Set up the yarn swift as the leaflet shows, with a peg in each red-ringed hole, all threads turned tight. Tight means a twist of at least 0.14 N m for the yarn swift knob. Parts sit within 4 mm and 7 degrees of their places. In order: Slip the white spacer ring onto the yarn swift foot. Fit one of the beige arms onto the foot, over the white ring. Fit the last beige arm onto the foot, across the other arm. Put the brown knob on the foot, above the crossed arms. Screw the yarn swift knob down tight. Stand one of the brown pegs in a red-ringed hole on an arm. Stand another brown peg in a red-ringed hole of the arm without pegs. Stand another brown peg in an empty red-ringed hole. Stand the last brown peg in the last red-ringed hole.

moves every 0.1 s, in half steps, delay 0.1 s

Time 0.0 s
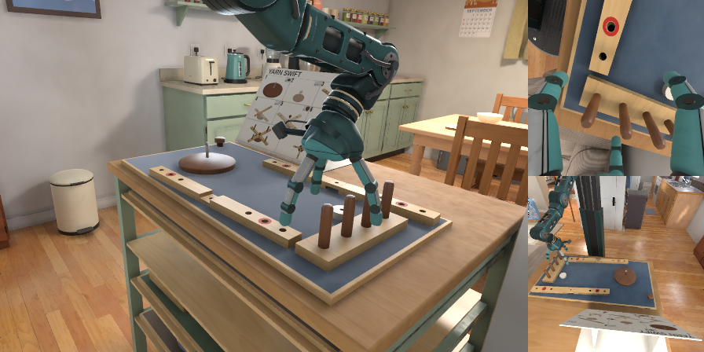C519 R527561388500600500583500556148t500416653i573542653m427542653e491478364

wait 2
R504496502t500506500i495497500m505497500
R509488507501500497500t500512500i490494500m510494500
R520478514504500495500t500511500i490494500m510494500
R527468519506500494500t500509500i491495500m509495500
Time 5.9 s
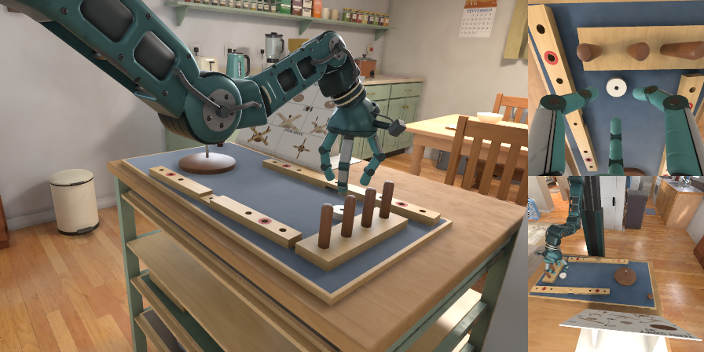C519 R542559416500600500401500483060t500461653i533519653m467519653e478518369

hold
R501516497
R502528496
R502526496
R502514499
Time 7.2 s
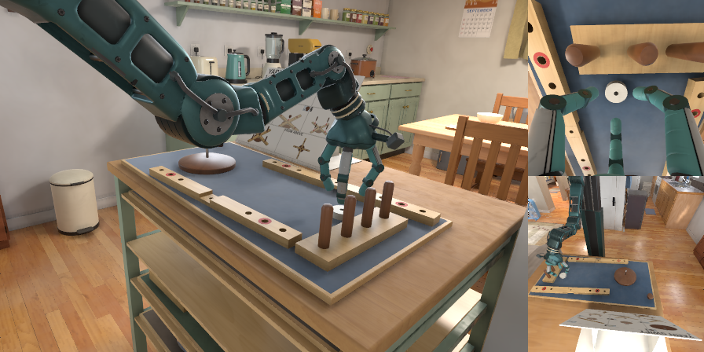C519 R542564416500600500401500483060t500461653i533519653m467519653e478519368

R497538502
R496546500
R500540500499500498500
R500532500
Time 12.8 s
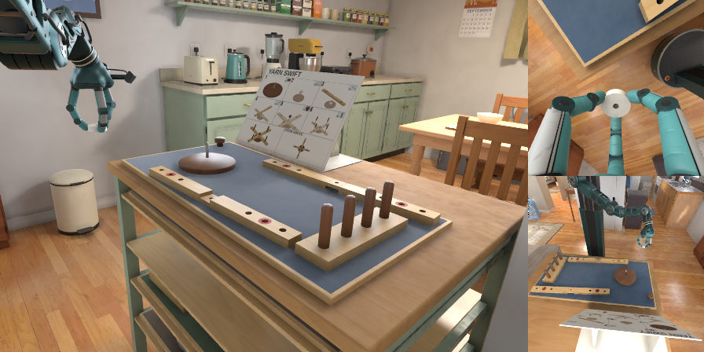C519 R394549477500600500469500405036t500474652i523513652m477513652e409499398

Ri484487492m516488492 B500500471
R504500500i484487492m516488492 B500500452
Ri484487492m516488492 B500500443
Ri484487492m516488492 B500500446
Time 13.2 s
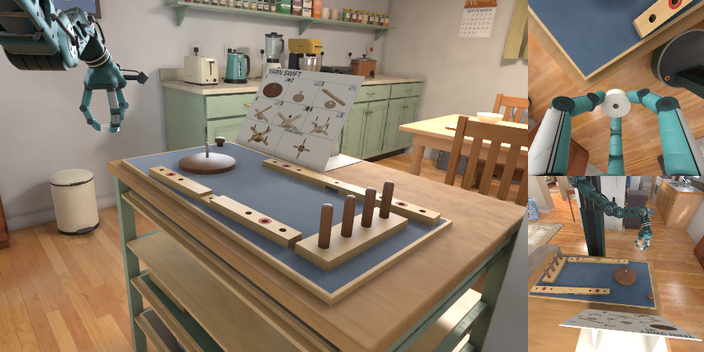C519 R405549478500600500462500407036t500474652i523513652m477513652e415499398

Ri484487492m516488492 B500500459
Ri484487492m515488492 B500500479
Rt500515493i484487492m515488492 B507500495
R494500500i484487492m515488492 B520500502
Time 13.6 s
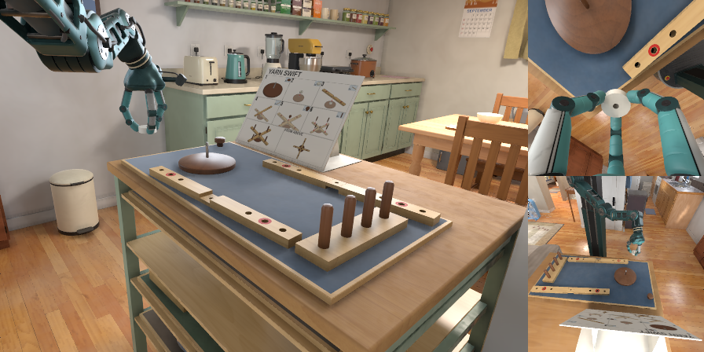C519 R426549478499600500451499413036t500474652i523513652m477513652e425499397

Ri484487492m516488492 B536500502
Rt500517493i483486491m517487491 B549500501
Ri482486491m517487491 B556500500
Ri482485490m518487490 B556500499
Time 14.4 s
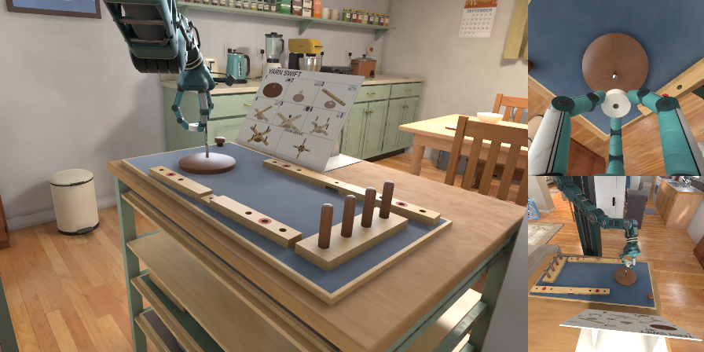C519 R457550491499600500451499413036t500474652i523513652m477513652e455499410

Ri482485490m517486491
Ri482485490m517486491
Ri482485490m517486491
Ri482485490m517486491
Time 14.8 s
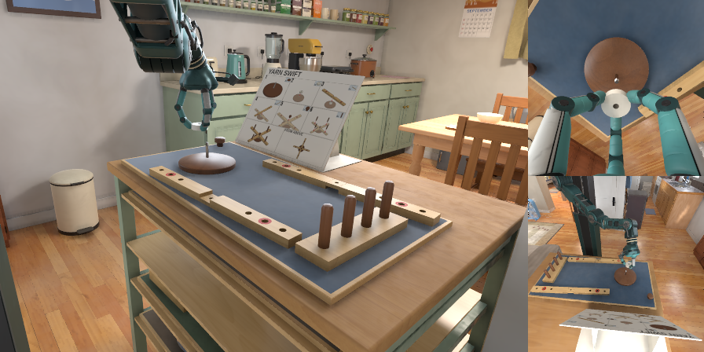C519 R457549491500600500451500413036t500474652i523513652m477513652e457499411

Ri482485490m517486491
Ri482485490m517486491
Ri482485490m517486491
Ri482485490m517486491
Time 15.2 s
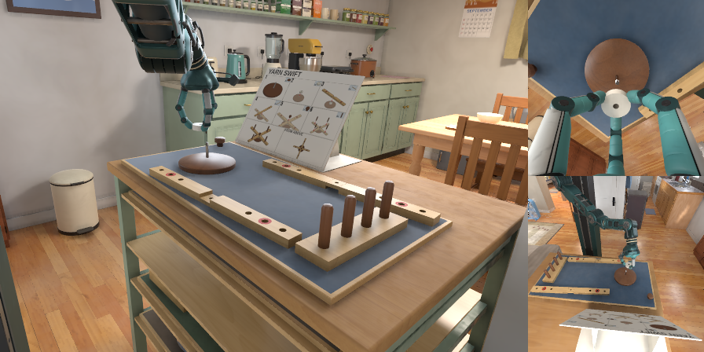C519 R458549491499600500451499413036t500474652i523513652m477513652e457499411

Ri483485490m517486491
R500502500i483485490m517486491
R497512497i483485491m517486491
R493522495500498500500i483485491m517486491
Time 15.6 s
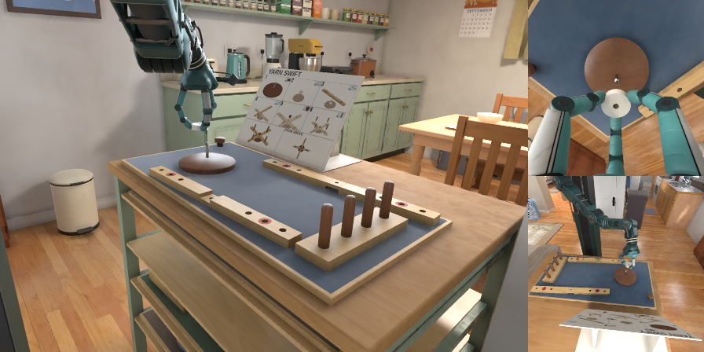C519 R457549491500600500451500413036t500474652i523513652m477513652e457499411

R493522495i483484491m517486491
R495512497i483484491m517486491
R497508500i483484491m517486491
R500506500i483484490m517486491
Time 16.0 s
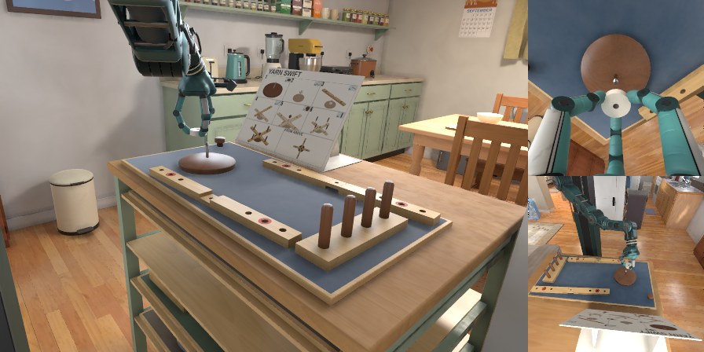C519 R456553491500600500452500412036t500474652i523513652m477513652e456501410

R500504500i483484490m517486491
R499502499i483484490m517486491
Ri483484490m517486491
Ri483484490m517486491
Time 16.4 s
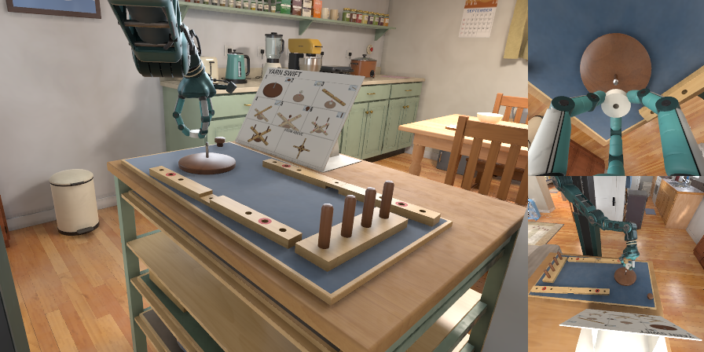C519 R456554491500600500452500412036t500474652i523513652m477513652e456501410

Ri483484491m517486491
Ri483484491m516486491
R503502500i483484490m516486491
R516506499i483484490m516486491
R530510500i483484490m516486491
R531514502i483484490m516486491
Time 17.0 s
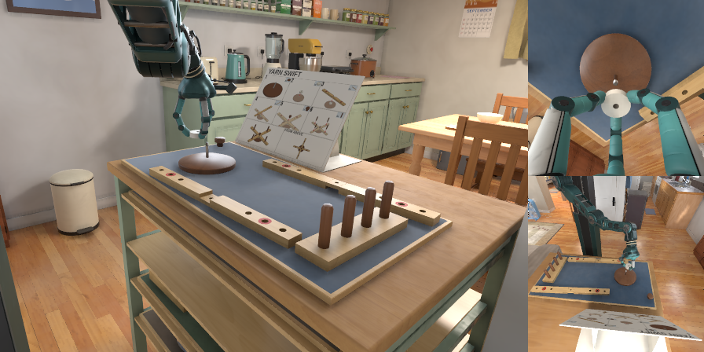C519 R457555491500600500452500412036t500474652i523513652m477513652e457501410

R523516501i483484490m516486491
R514512501i483484490m516486491
R506508500i483484491m516486491
R500506500i483484491m516486491
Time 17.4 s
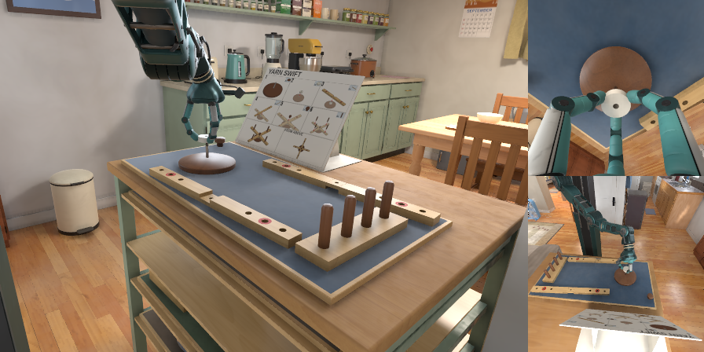C519 R462558491499600500452499412036t500474652i523513652m477513652e459502410

R500506500i483484490m516486491
R500510500i483484490m516486491
R500510500i483484490m516486491
R500508500i483484490m516486491
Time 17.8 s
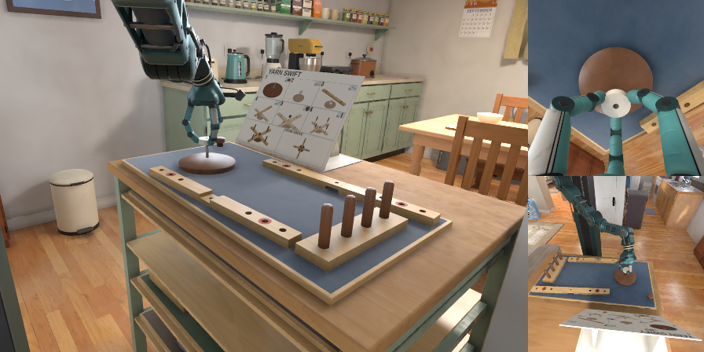C519 R462559491500600500452500412036t500474652i523513652m477513652e459502410

Ri483484490m516486491
Ri483484490m516486491
Ri483484490m516486491
R500500500i483484490m516486491
R500512500i484484491m516486492
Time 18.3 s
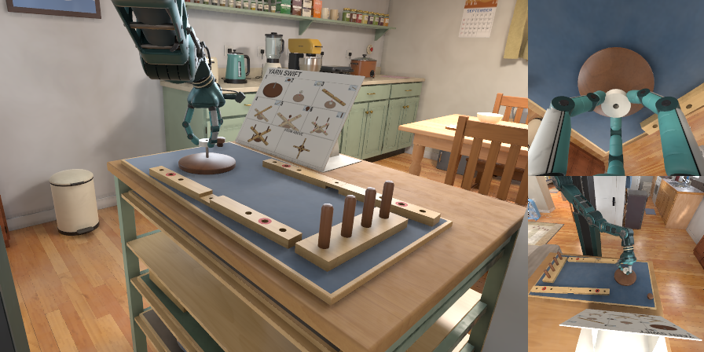C519 R462560491500600500452500412036t500474652i523513652m477513652e459502410

R500526500i484484491m516486492
R500534497i484484491m516486492
R500534500i484484491m516486491
R500528500i484484491m516486491
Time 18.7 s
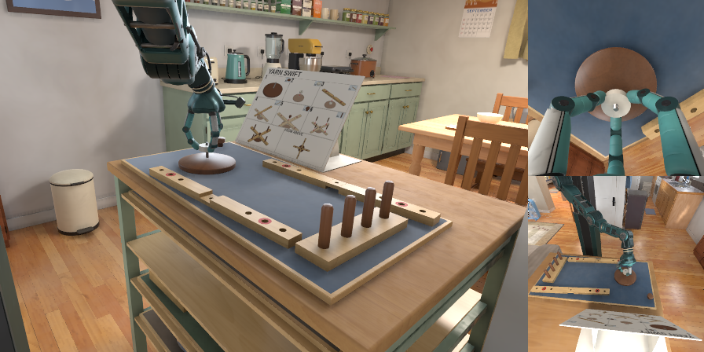C519 R462565491500600500452499412036t500474652i523513652m477513652e459502410

R500520500i484484491m516486491
R500512500i484484491m516486491
R500506500i484484490m516486491
Ri484484491m516486491
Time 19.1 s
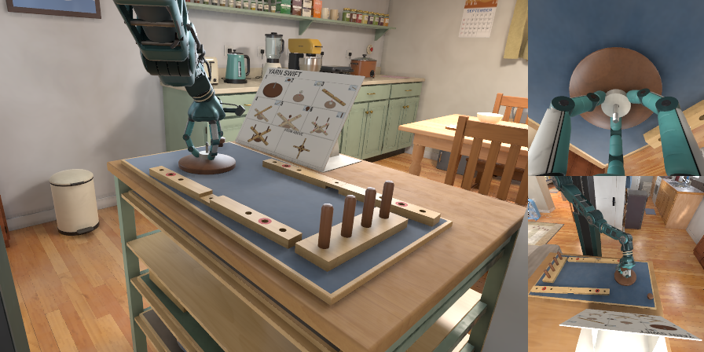C519 R462569491500600500452500412036t500474652i523513652m477513652e459500411

R500504500i484484491m516486491
Ri484484491m516486491
Ri484484491m516486491
Rt500513495i487489494m512489494
R500504500500498500500t500504498i496496498m504496498
Rt500499500i501500500m499500500
Rt500499500
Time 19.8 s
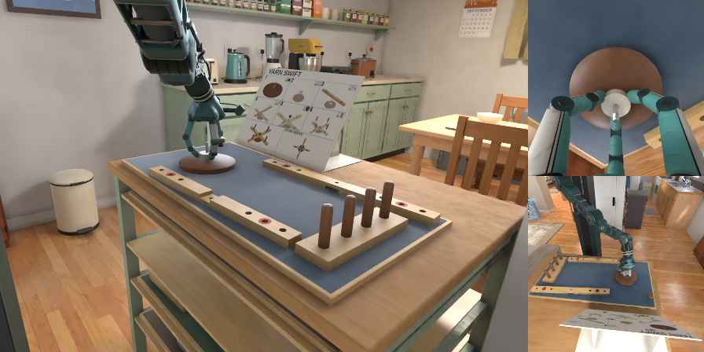C519 R462569491500600500453500412037t500473652i524514652m477514652e459500411

R500500497t500499500i502501500m498501500
R500480497500502500500t500498500i502501500m498501500
R502454496t500494500i505503500m495503500
R507432481500510500500t500488500i509505500m491505500
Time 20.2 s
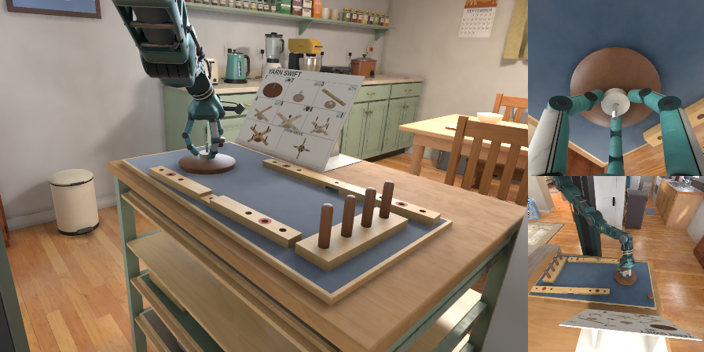C519 R462567491500600500452500412043t500471652i526515652m474515652e459501410

R515430457500516500500t500485500i513508500m487508500
R518460425500520500500t500484500i515509500m485509500
R518494400499520499500t500487500i513507500m487507500
R516518386497520500500
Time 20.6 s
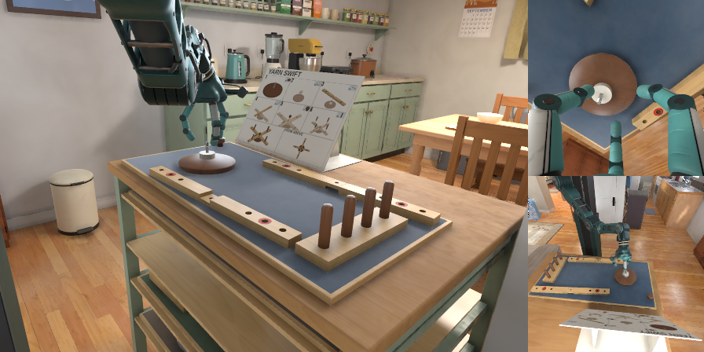C519 R464556480500600501443501418077t500452652i540523652m460523652e460512403

R514524386497516500500
R514528386497514500500
R511526386497512500500
R509524390499512499500
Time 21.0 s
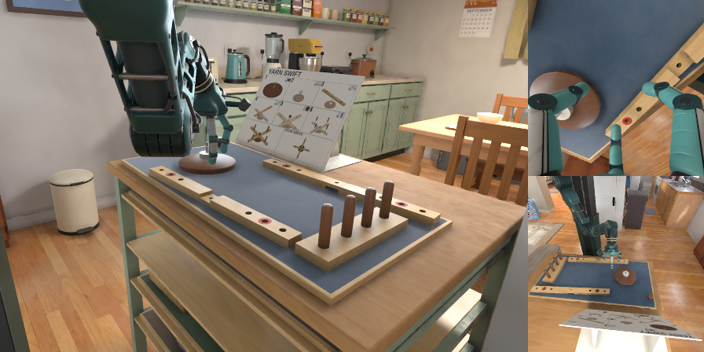C519 R467561457500600501434501425089t500447652i546526652m454526652e461529386

R509524399499510499500
R506520417497508500500
R505514442
R503508470
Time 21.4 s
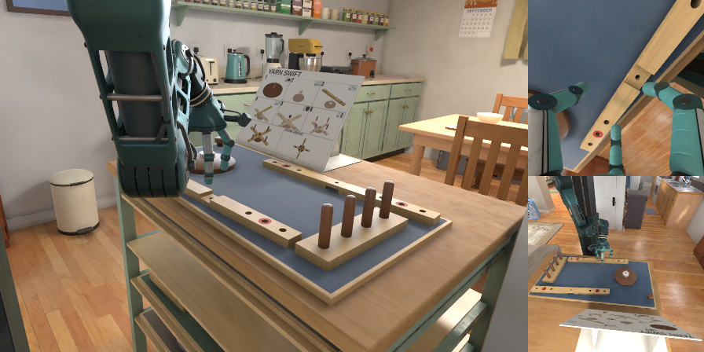C519 R469565438500600501429501429089t500447652i546526652m454526652e462539369

R502504487
R500502497
hold
hold
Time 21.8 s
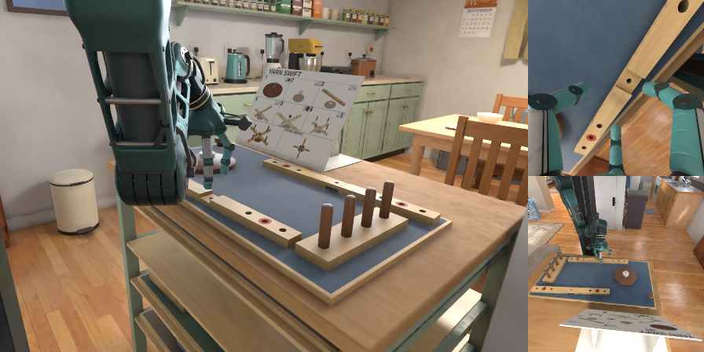C519 R469566435500600500429500429089t500447652i546526652m454526652e463541366

hold
Rt500512500i511506500m489506500
Rt500519500
Rt500519500i510506500m490506500
Rt500515500i507504501m493504501
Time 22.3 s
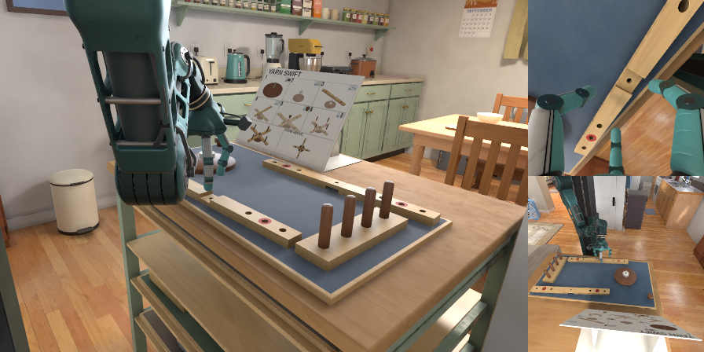C519 R469565435500600500429500429093t500461653i555532652m445532653e463541366

Ri506503501m494503501
Ri506503501m494503501
Ri506504500m494504500
Ri506504500m493504500
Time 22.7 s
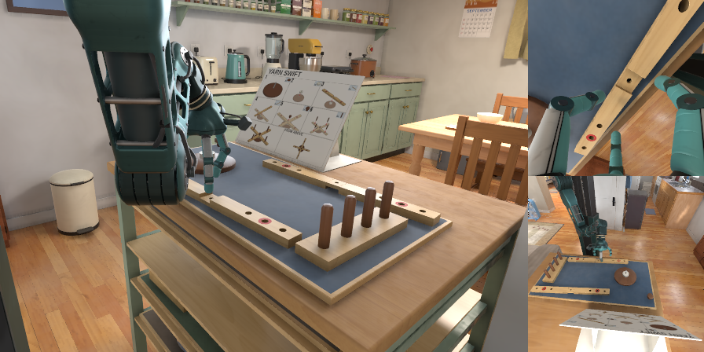C519 R469565435500600500429500429099t500473653i563536654m437536654e463541366

Ri507504499m493504499
Ri507504499m493504499
Ri507504498m494504498
hold
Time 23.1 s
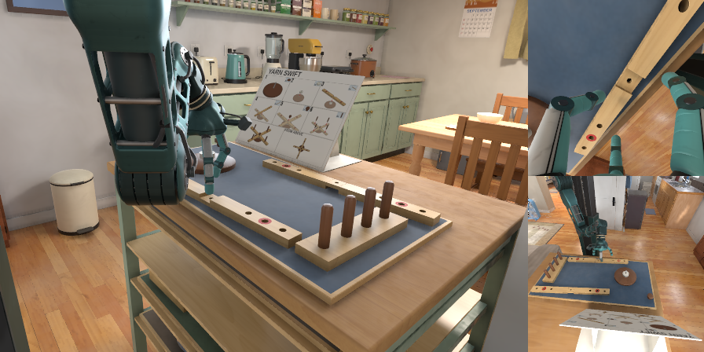C519 R469565435500600500429500429113t500473653i572542653m428542653e463541366

R500502500500502500500
R501516501
R503532503500502500500
R503540503
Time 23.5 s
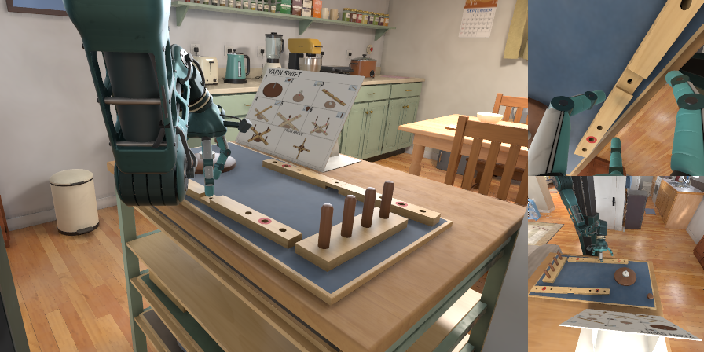C519 R469568436500600500429500430117t500473653i575543651m425543651e463541366

R501538501
R500530500
R500520500
hold
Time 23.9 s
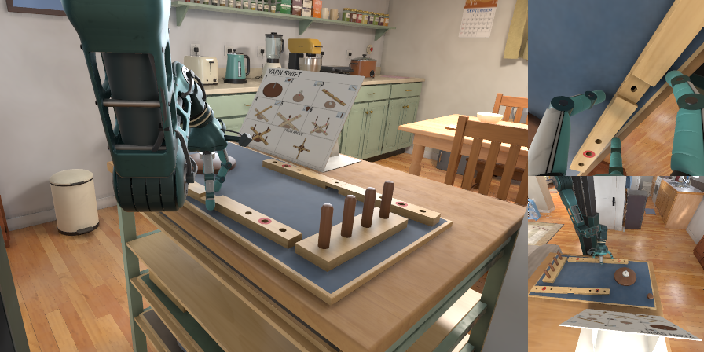C519 R469575436500600500428500430117t500473653i575543651m425543651e463542363

hold
Rt500503498
Rt500505496
Rt500513497i495497501m505497501
Rt500514499
Rt500513500i495497501m505497501
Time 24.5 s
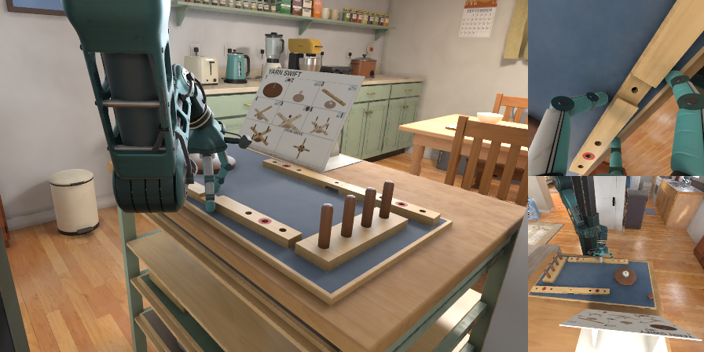C519 R469575436500600500428500430111t500479649i574543652m426542652e463542363

Rt500515497i495497500m504497500
Rt500515496
Rt500517494m504497500
Rt500517493i495497501m507496501
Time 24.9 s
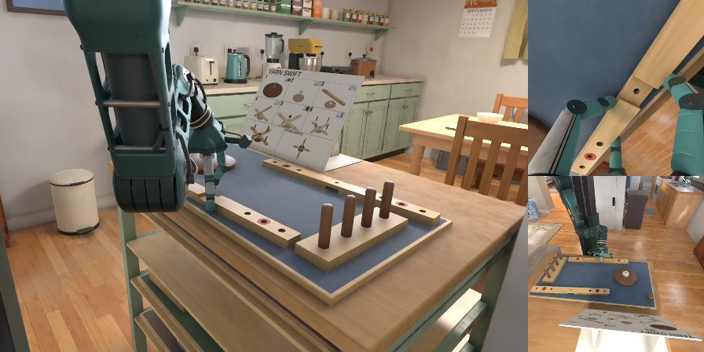C519 R469575436500600500428500430095t500492651i569540652m431540652e463542363

Rt500516492i493496502m510494502
Ri490495503m512493503
Ri488493503m515492503
Ri486492504m516491504
hold
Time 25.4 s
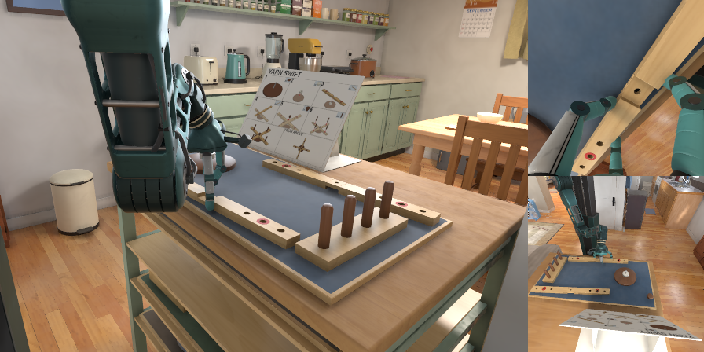C519 R469575436500600500428500430094t500493652i568540652m431540651e463542363

hold
R498480507
R495454515500498500500
R486432545501492501500
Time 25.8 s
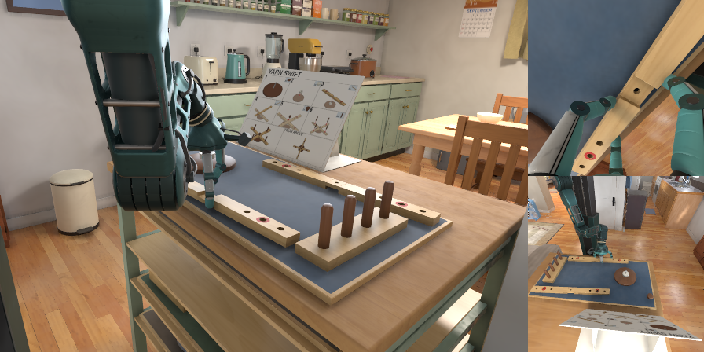C519 R469572437500600500428500430093t500492652i568539652m432539652e463542364

R479424567500486500500
R474422585501484499500
R472426589501484499500
R472428592501484499500
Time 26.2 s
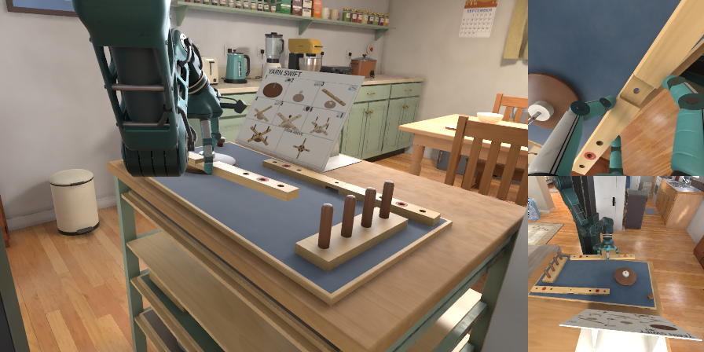C519 R465558451501600501435501424093t500492653i568539652m433539652e461535378

R472430592501482499500
R472432592501482499500
R471432593501482501500
R471434593501482501500
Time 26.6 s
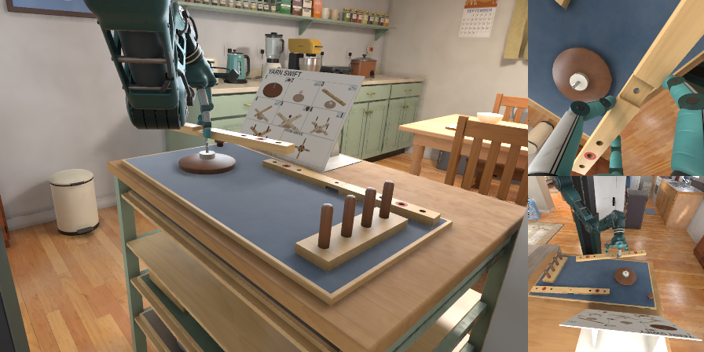C519 R459544470501600501445501416093t500492653i567539653m433539652e457521396

R472436592503482500500
R474444579503486500500
R478454562503488500500
R488474535
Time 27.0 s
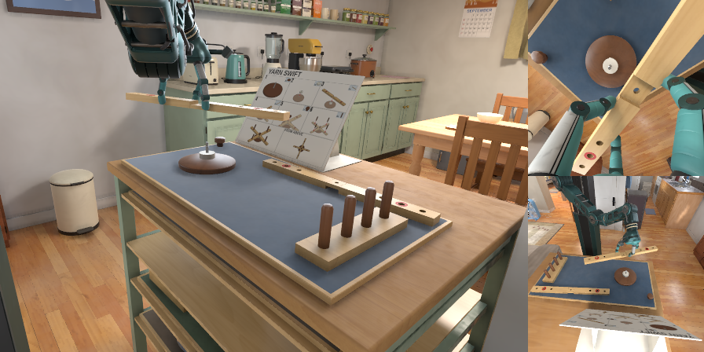C519 R453532488501600501455502411093t500492653i567539653m433539652e455501410

hold
hold
hold
hold
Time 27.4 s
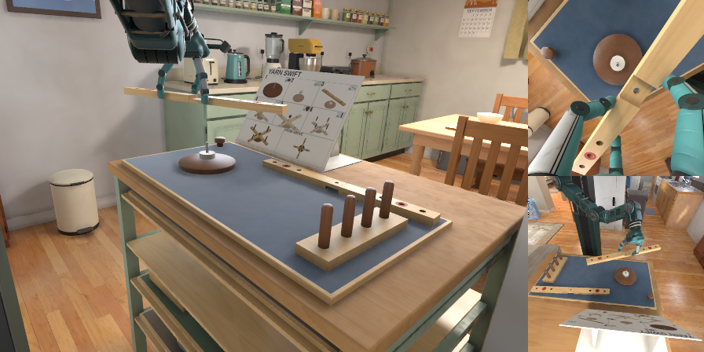C519 R452529491501600502457502410093t500492653i567539653m433539652e454496412

R500500500
R500508500e500508500
R501522499e500522500
R501538499e500536500
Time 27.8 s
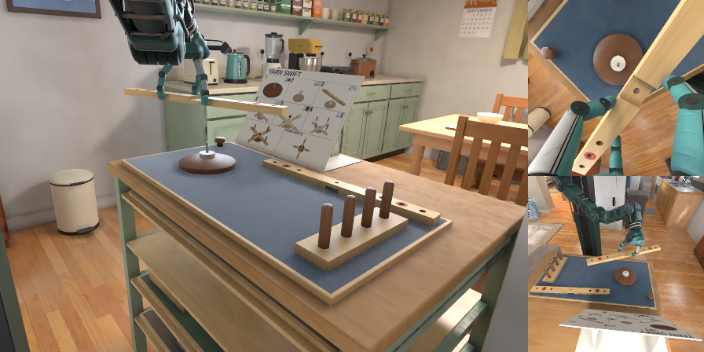C519 R452531491501600503457503410093t500492653i567539653m433539652e454496412

R500548500e499544499
R500554500e499548499
R499546499e500546500
R500542497e500544500
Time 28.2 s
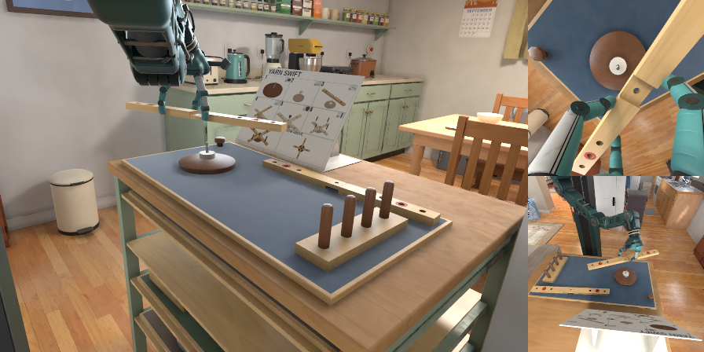C519 R452541491501600502457503410093t500492653i567539653m433539652e454505412

R501538499e500542500
R501542499e500542500
R500540500e499542501
R500536500e499540501
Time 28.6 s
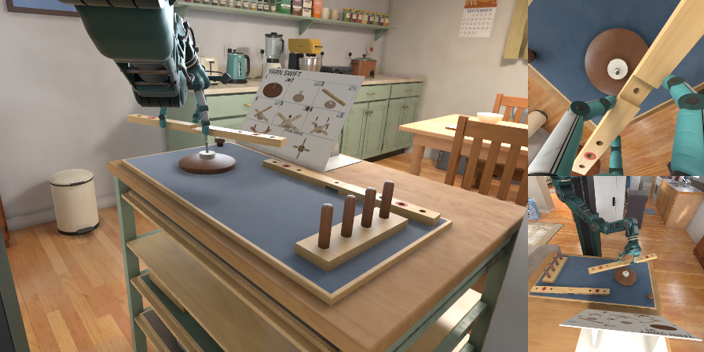C519 R453550491501600503457503410093t500492653i567539653m433539652e454514412

R499522499e498532504
Re499514501
hold
hold
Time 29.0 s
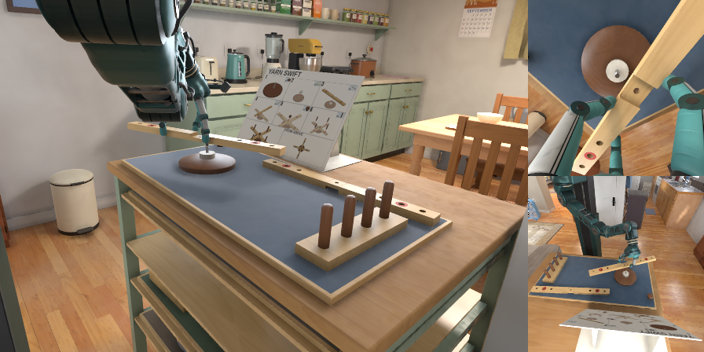C519 R452554491501600503457503410093t500492653i567539653m433539652e454521412

R501502499
hold
hold
R503500500499500499500
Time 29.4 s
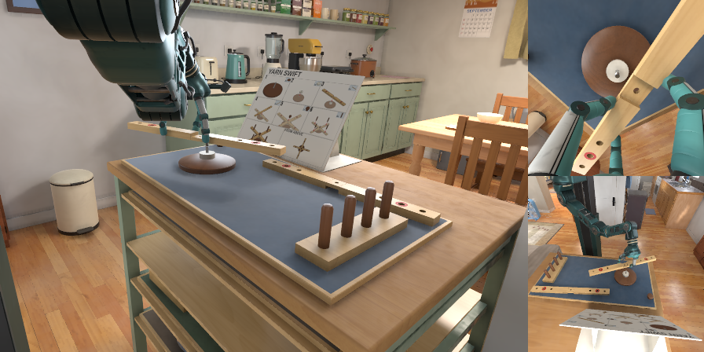C519 R452554491501600503457503410093t500492653i567539653m433539652e454521412

hold
R500500500
R500502500
R499504499
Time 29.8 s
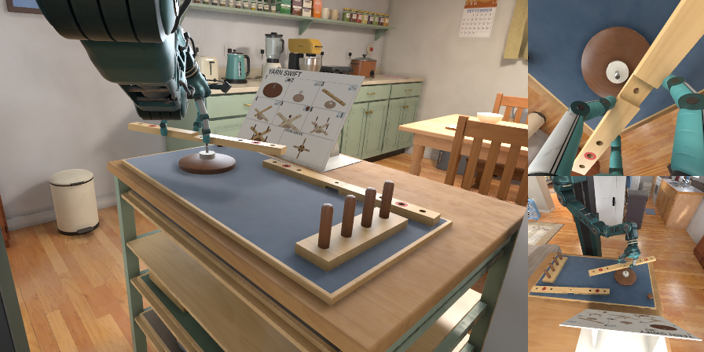C519 R453555491501600502457502410093t500492653i567539653m433539652e454520412

R499504499
R497502500
R499502499
hold
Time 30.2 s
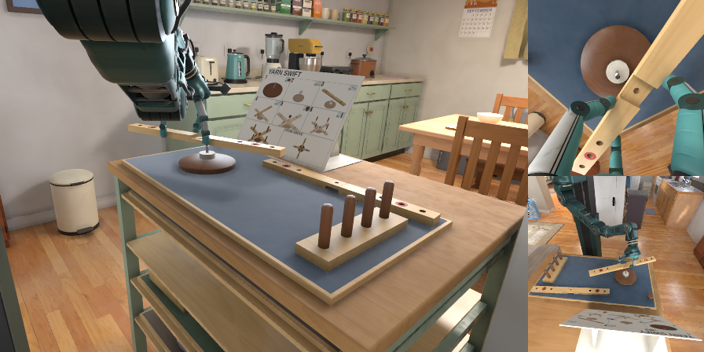C519 R452556491501600502457502410093t500492653i567539653m433539652e454521412

hold
hold
R508500515504500496500
R514500531507500493500
R515500535
